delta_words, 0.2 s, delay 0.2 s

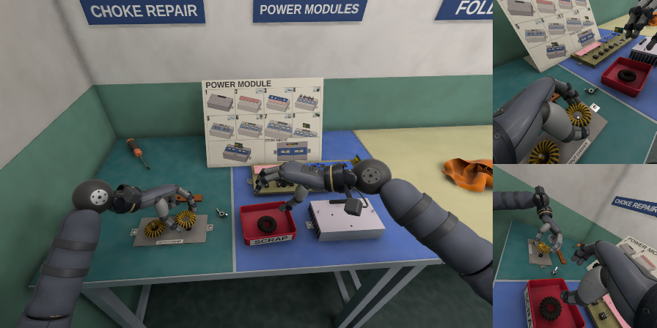R 62 437 379, -54 84 5, -76 -52 40, 61, tips 16 9 124, 24 85 126, 7 84 126, -10 40 66, -21 39 59. L -160 512 379, 52 84 -14, -39 8 -92, 47, tips 16 -8 125, 24 -68 125, 6 -73 125, -10 -43 56, -22 -42 51. Base. Camera 1387, 0 66 76, 100 0 0

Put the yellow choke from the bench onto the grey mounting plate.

R right 0 close 1t500500500m500501500r500500500l500500500 L right 1 down 23 tipaway 0 close 15t501477497i498508498m500512496r500500500l501501501 B500500500
